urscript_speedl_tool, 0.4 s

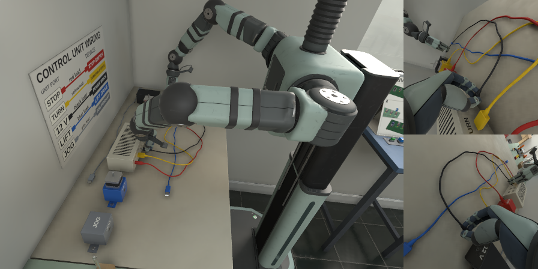R -82 618 1072, -8 95 31, -3 31 -95, 6, tips 13 31 104, 20 48 105, 5 50 105, -8 36 47. L -135 629 691, -15 99 0, -16 -3 -99, 6, tips 13 -29 104, 20 -48 106, 5 -48 105, -8 -36 47. Base. Camera 660, 7 61 79, 99 -11 0

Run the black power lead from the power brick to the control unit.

speedl(in_tool([0.000, 0.000, 0.000, 0.00, 0.00, 0.00]), a=5) # right
rq_move(255) # right
set_thumb([0.000, 0.000, 0.000]) # right
set_index([0.000, 0.000, 0.000]) # right
set_middle([0.000, 0.000, 0.000]) # right
set_ring([0.000, 0.000, 0.000]) # right
speedl(in_tool([-0.009, -0.004, -0.001, 0.00, 0.00, 0.00]), a=5) # left
rq_move(255) # left
set_thumb([-0.003, 0.000, 0.000]) # left
set_index([-0.003, 0.001, 0.000]) # left
set_middle([0.001, -0.003, 0.001]) # left
set_ring([0.000, 0.000, 0.000]) # left
set_base([0.000, 0.000, 0.000])
